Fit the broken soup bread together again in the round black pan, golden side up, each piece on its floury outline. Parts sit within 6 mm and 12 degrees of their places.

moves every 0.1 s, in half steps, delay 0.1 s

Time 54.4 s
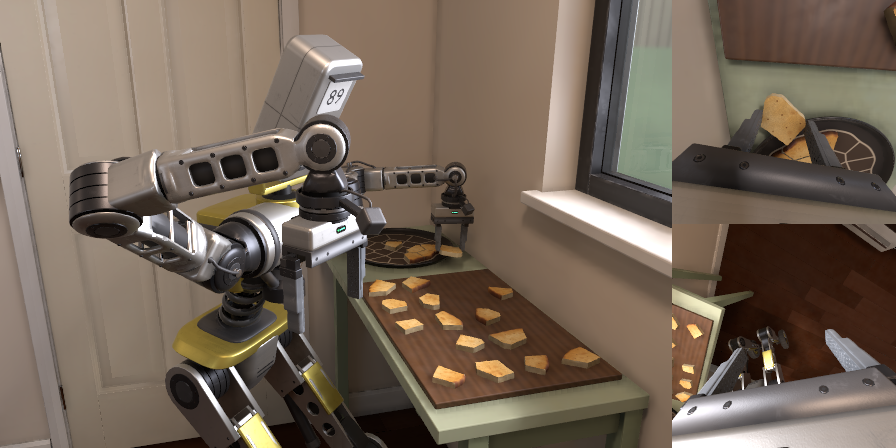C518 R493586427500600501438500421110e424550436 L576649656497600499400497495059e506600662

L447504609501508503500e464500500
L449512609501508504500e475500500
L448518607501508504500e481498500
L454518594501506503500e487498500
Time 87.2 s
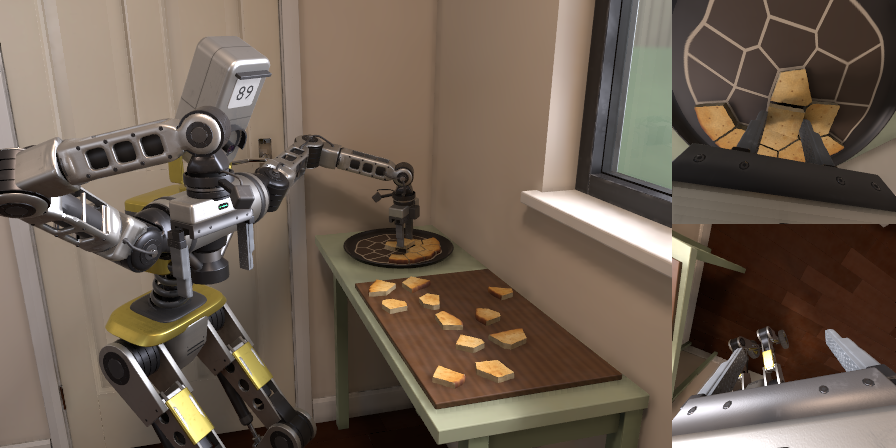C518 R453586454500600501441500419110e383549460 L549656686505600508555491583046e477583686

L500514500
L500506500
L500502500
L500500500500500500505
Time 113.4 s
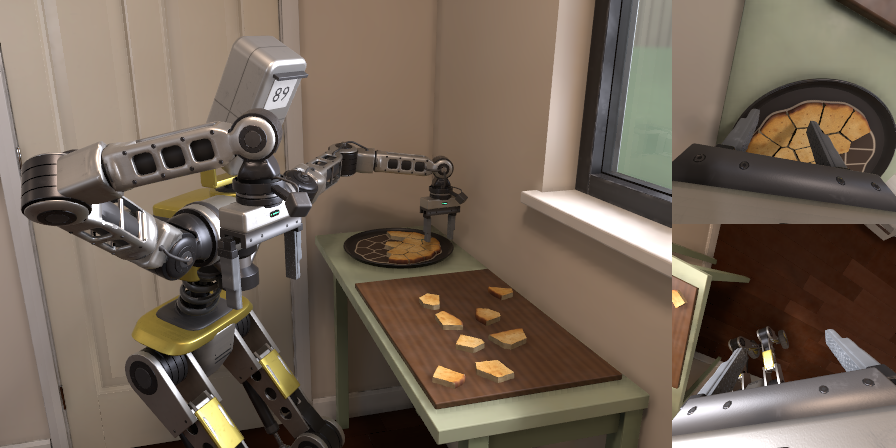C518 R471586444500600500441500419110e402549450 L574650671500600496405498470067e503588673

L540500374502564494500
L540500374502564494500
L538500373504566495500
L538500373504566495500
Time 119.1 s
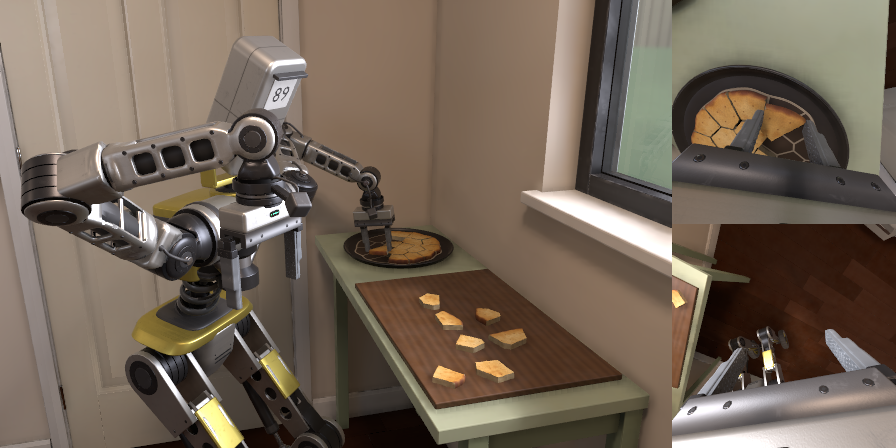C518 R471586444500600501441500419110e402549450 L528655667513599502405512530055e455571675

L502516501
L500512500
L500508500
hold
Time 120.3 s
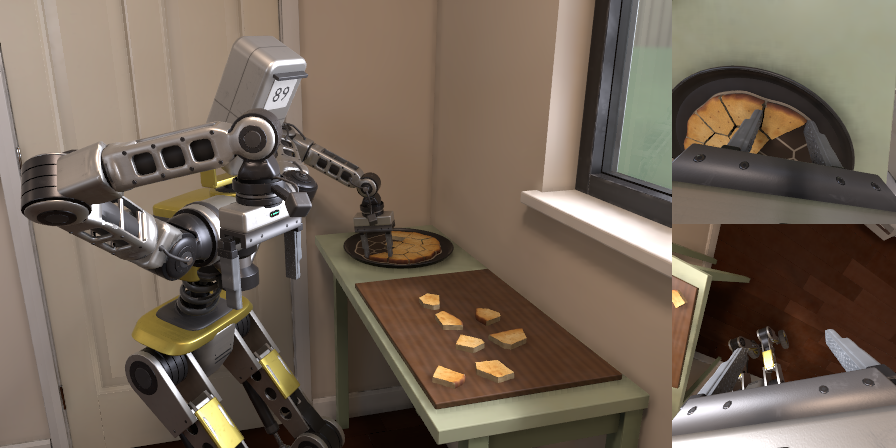C518 R471586444500600501441500419110e402550450 L528658667514599502405513530059e457572675

L512472466502504501500e506500502
L523478434501508503505
L534480402501514504500
L542482381501516504500
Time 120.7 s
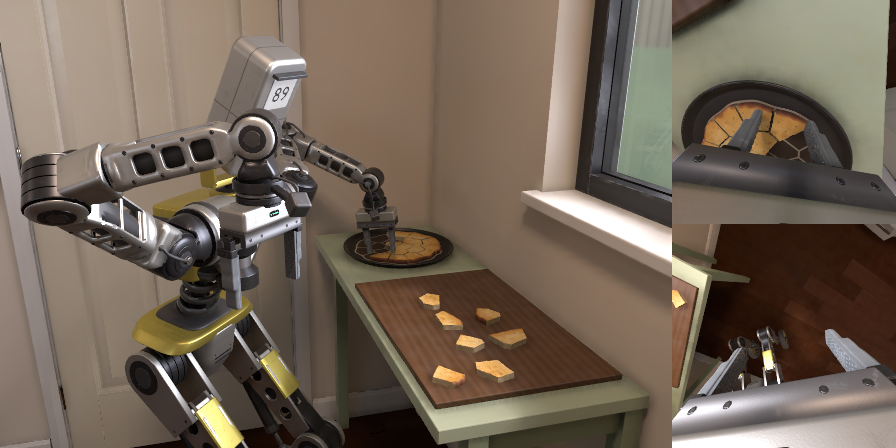C518 R471586444500600500441500419110e402550450 L530653660513599503406512533064e459571676

L544486369501518504500
L542488368501518504500
L542494368501518504500e633560496
L539498370501516504500
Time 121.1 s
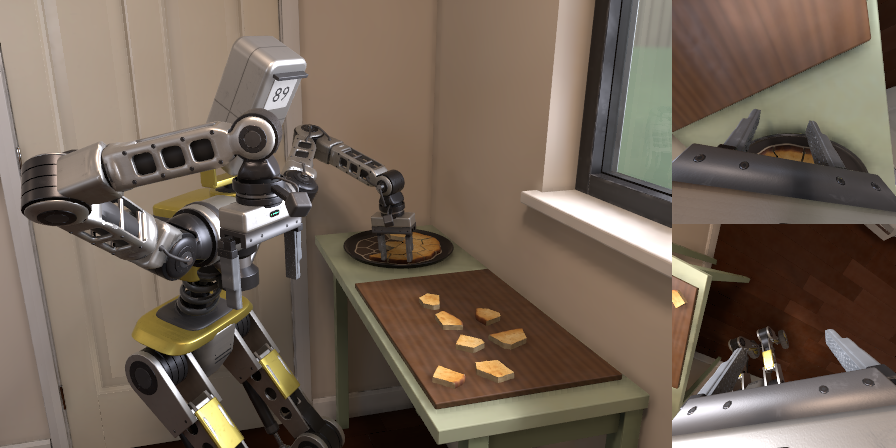C518 R471586444500600500441500419110e402550450 L539650633510599502411508545064e481576678

L540500368499516502500
L538502367499518502500
L536502366501518504500
L536500366501518504500
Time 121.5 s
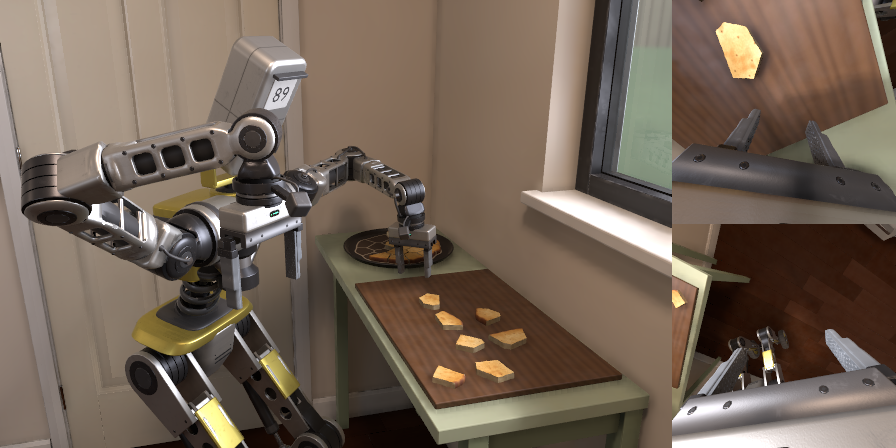C518 R471586444500600500441500419110e402550450 L548650606508600501417506555064e511592669

L537500365499518504500e604560384
L535500364499518504500
L532500365499518504500
L531502364499518504500
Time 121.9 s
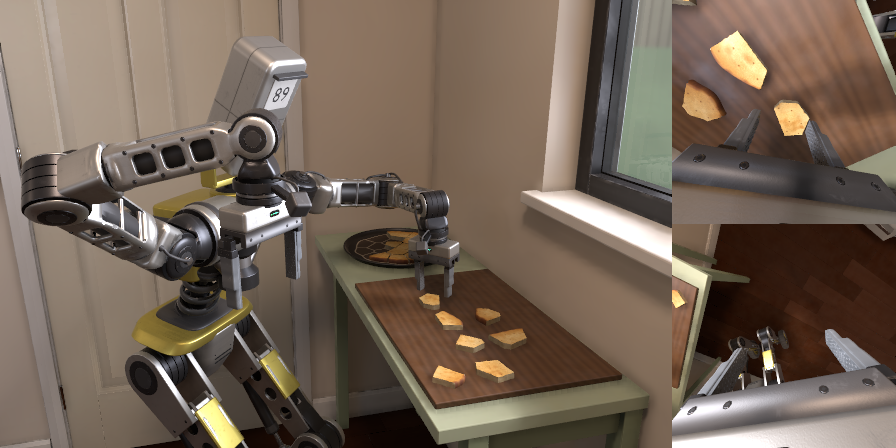C518 R471586444500600500441500419110e402550450 L556650577504600501424502565064e534606645

L531506364499518502500
L529512368499518502500
L524514383499516502500
L519512405497514501500
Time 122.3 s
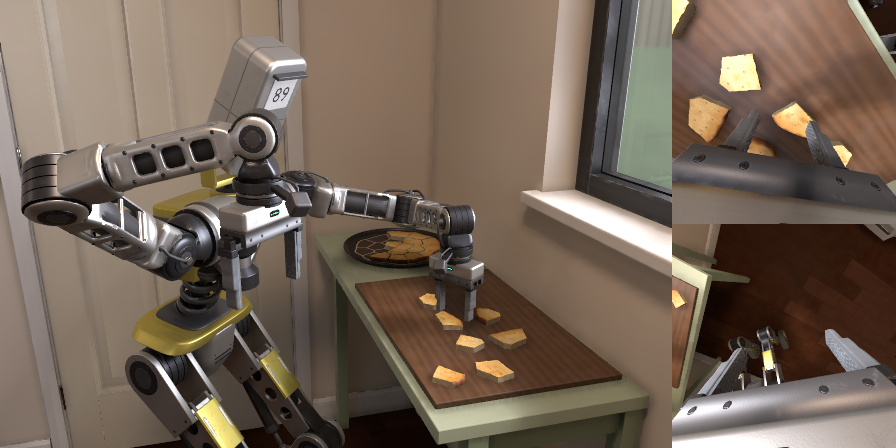C518 R471586444500600500441500419110e402550450 L561650552502600501432500573064e544610617

L514506437497510501500
L509502463
L504502482498502499500
hold
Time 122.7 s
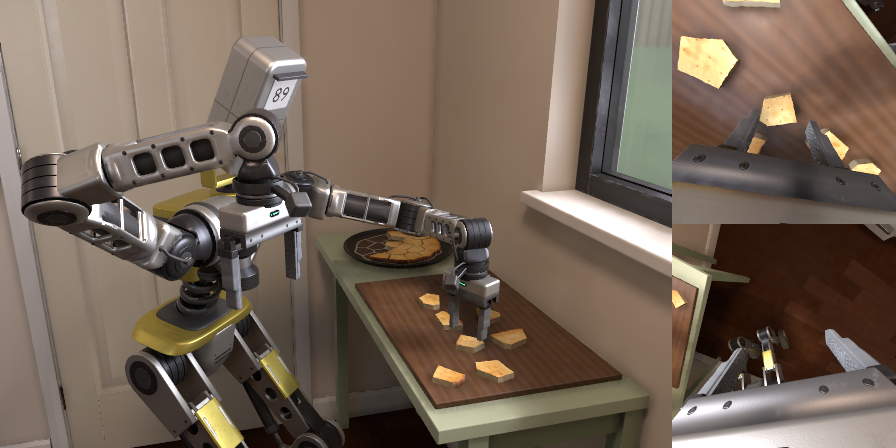C518 R471586444500600500441500419110e402550450 L565652534500600501438499579064e545610602

hold
hold
L500514500
L502528501
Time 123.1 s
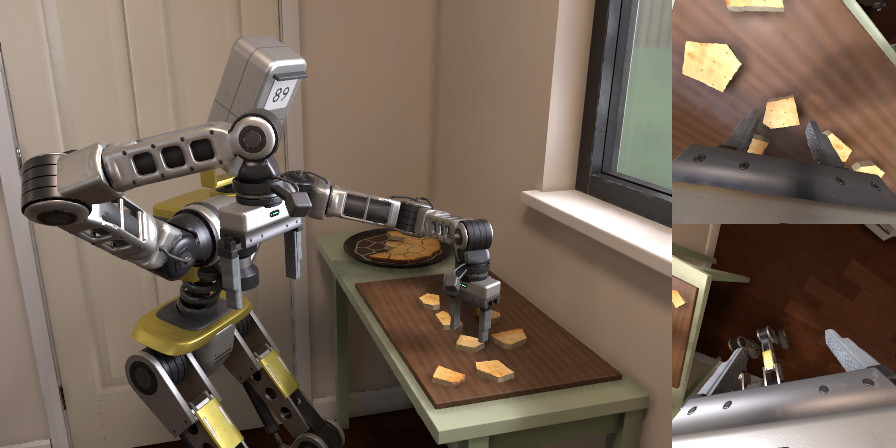C518 R471586444500600500441500419110e402550450 L565652533500600500439500579064e545610601

L501524503
L500510500
L500502500
hold
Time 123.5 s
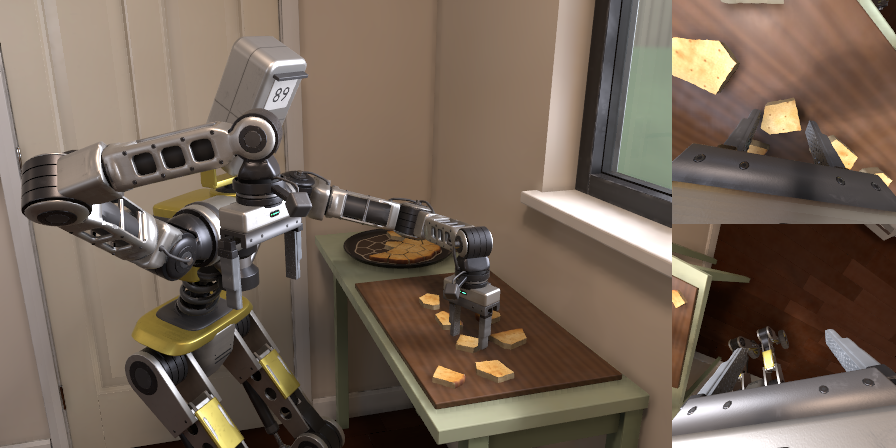C518 R471586444500600501441500419110e402550450 L565656533500600500439500579064e544611602

L500500500500500500487
hold
hold
L500500500
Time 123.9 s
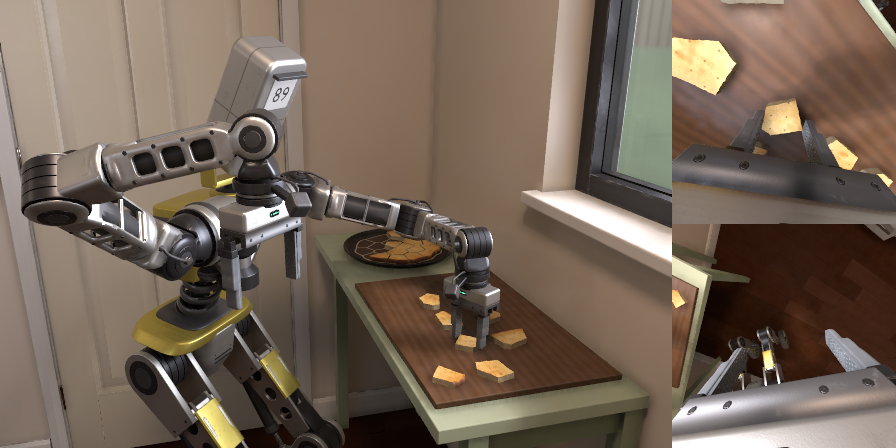C518 R471586444500600501441500419110e402550450 L565657533500600500439500579054e544611602

hold
hold
L499482502
L499466508500496500500
L494464534500480500500
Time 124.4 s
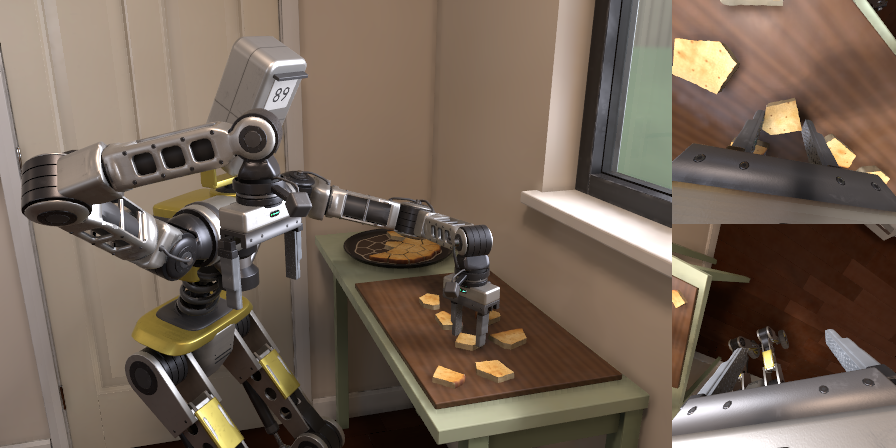C518 R471586444500600501441500419110e402550450 L565654534500600500439500579053e545611602

L485474567499464502500
L477486602497446501500
L473496624498432499500
L470500634498426499500
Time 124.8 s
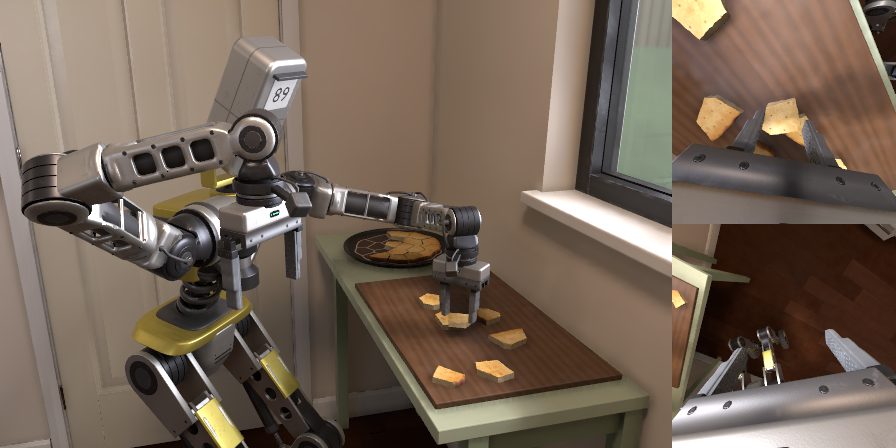C518 R471586444500600501441500419110e402550450 L562649550500600499418501557053e544610615

L470500634497426501500
L469500636499426504500
L469502636499426504500
L469502636497426501500
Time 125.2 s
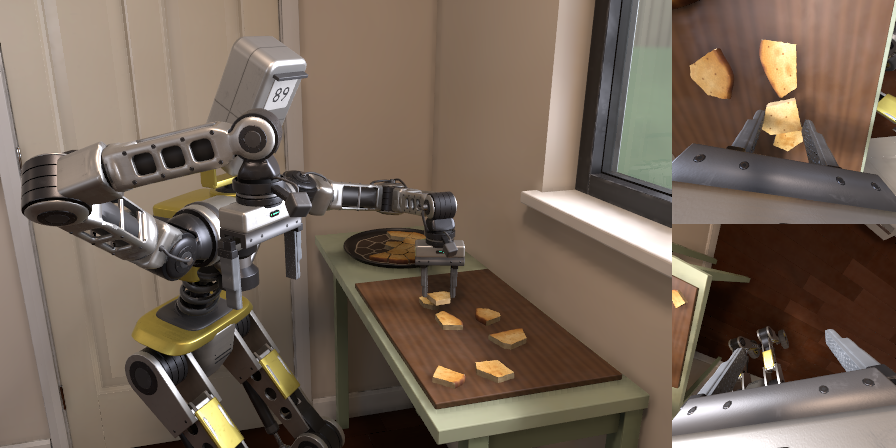C518 R471586444500600501441500419110e402550450 L555649578501600497400501506053e535608644

L470500634497426501500
L472500634499426504500
L472500634499428504500
L471500636497428503500
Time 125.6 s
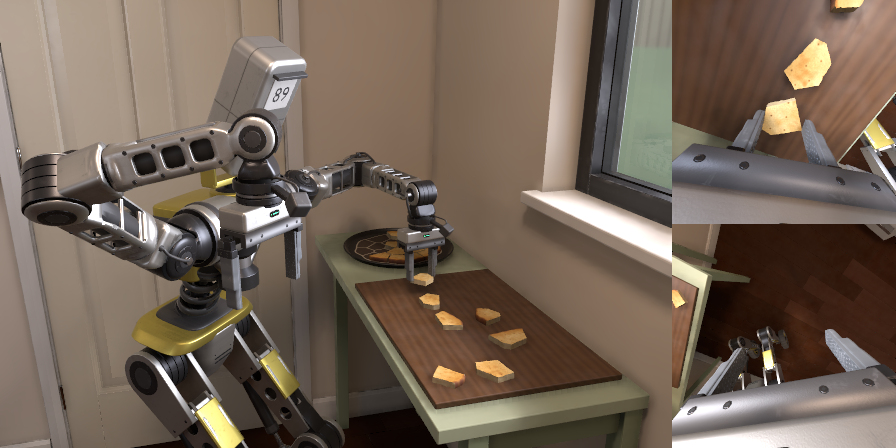C518 R471586444500600501441500419110e402550450 L549650607501600496412499453053e513594668

L471498636497426503500e375414537
L471498636497426503500e383434520
L472500634497426503500
L470500634499428504500
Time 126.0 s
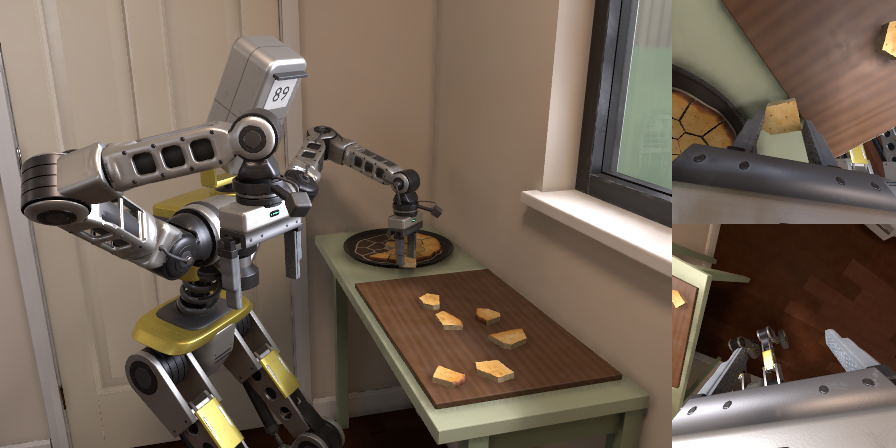C518 R471586444500600501441500419110e402549450 L543650636502600494449496414053e487576677

L470500634499428504500
L472508634499428504500e441482494
L473516632496430505500e458496498
L475520614496438505500e475502500
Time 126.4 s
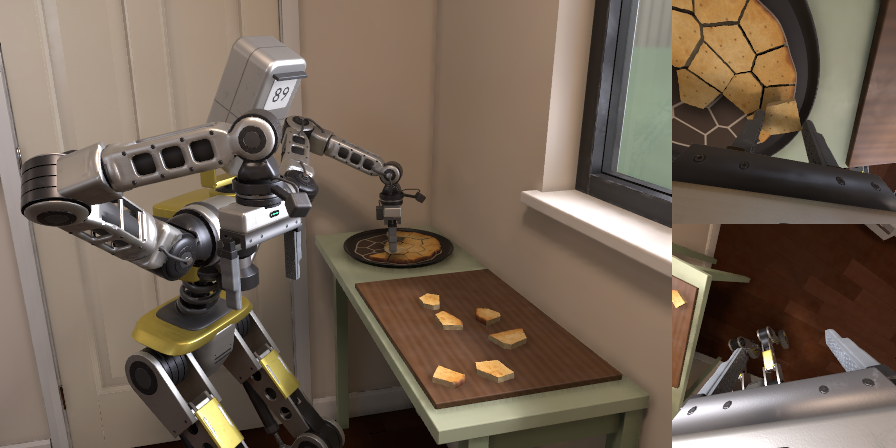C518 R471586444500600501441500419110e402550450 L537651664503600493500493400053e470568676

L478516592499450504500
L486510563501466503500
L493504538501480503500
L497502516500490500500
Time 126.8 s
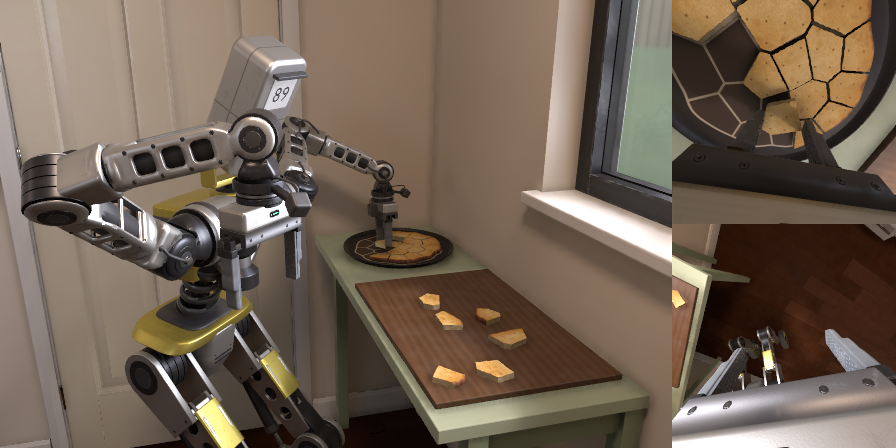C518 R471586444500600501441500419110e402550450 L533654681503600492533492406053e467569676

hold
hold
L500500500502502501500
L500500500
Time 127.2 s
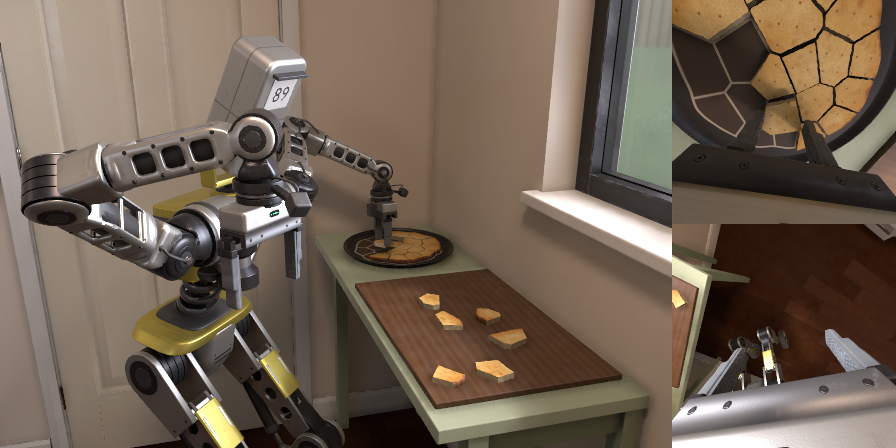C518 R471586444500600501441500419110e402550450 L533654683503600492535492407053e466569676

hold
hold
L501508498
L501516498
L501520498
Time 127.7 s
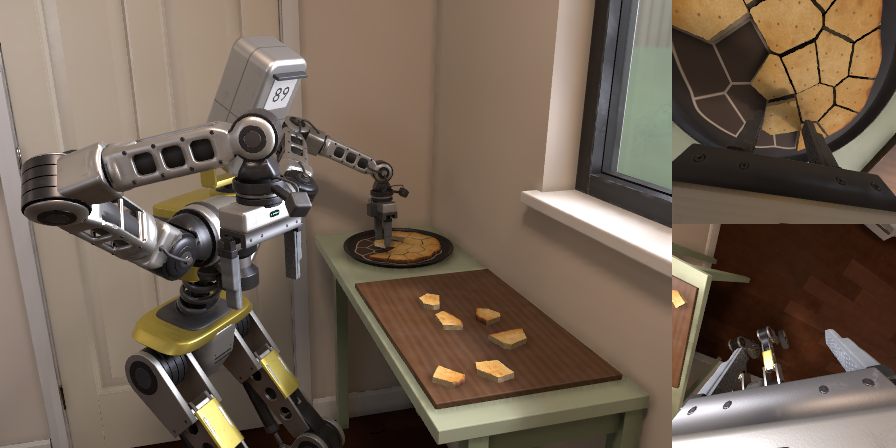C518 R471586444500600501441500419110e402550450 L533654683503600493535492407053e467569676

L500518500
L500512500
L500506500
hold
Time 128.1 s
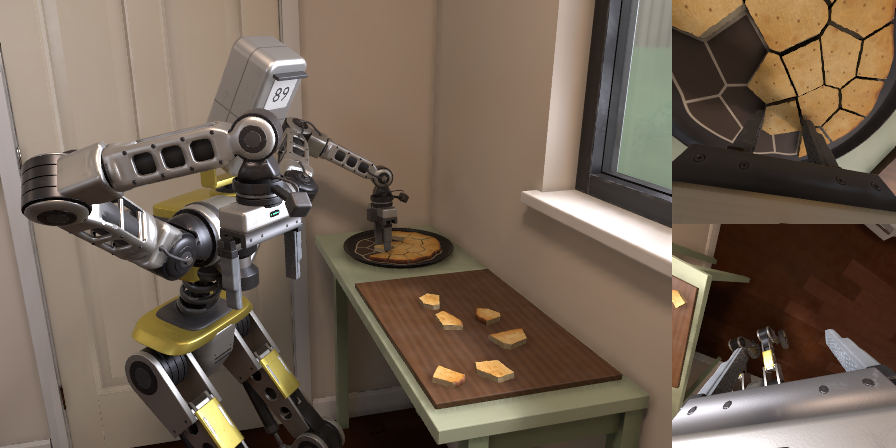C518 R471586444500600501441500419110e402550450 L533658682503600493535492407053e468570676

L500500500498500499504
hold
L500500500
hold
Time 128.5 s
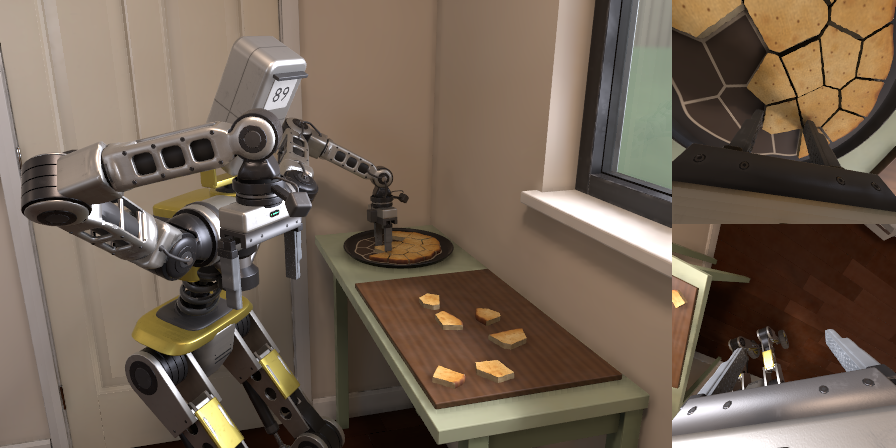C518 R471586444500600501441500419110e402550450 L533658682503600492535491407057e468570676

hold
L501488498
L503474492
L507472467502500501500
L513478433502502501512e506488496
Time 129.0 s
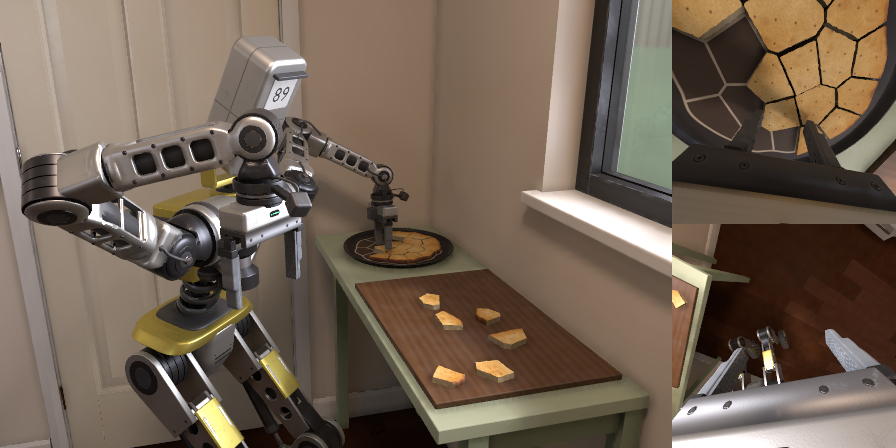C518 R471586445500600501441500419110e402550450 L533656682503600492535491407057e467569676

L522480400502504501500e516490497
L528480378502504501500e530492498
L530484366500504500500e547498499
L528490366500504500500e561508500
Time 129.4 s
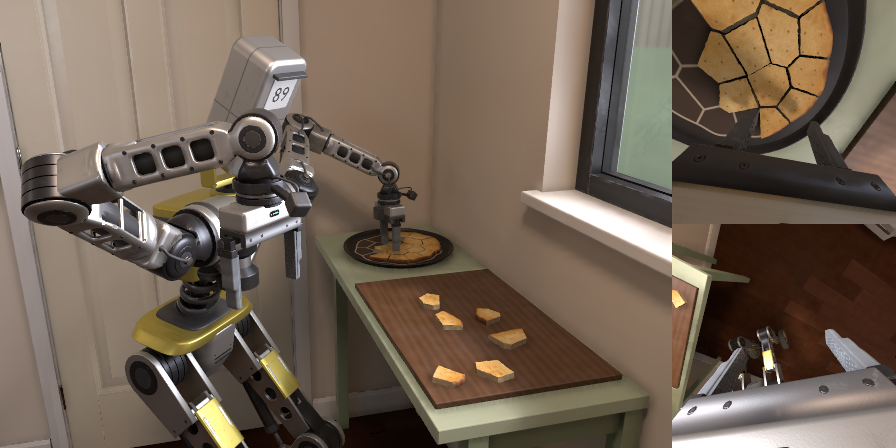C518 R471586444500600500441500419110e402550450 L537651662503600494533493406069e471566675

L528496366502504501500e575522503
L530500366502504501500e589540501
L530500366500504500500e599560496
L530500366500504500500
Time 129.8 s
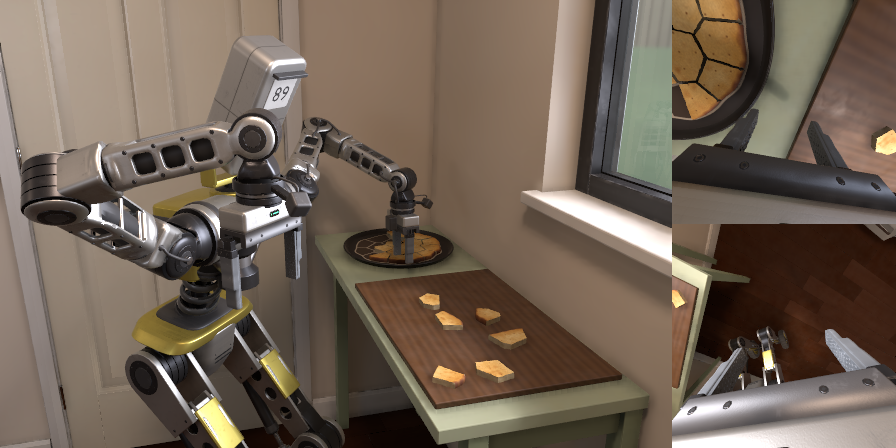C518 R471586444500600500441500419110e402549450 L543650634502600495530495405069e486571675

L530500366500504500500
L530502366
L530502366500504500500
L530500366502504501500
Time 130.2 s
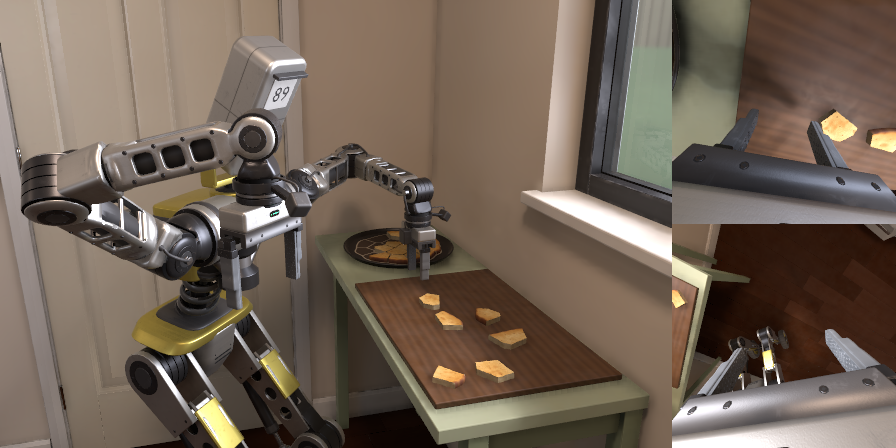C518 R471586444500600500441500419110e402549450 L550650606502600496527495404069e511592669

L529500364502504501500e602594377
L527500363502504501500e586564369
L527500363500506500500e573528371
L526502365500506500500e561498375
